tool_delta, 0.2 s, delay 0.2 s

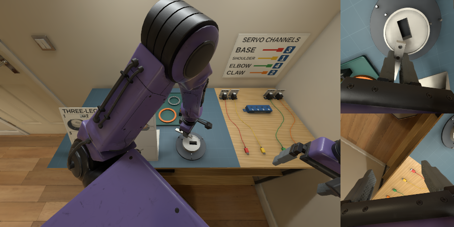R 345 362 79, 0 100 0, -73 0 68, 94. L 88 594 329, 0 100 0, -55 0 -83, 15. Base. Head 43 52. Camera 1478, 0 79 62, 100 0 0

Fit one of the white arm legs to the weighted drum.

R500501500500500500500 L454512536499500499485 B500500500 E500500
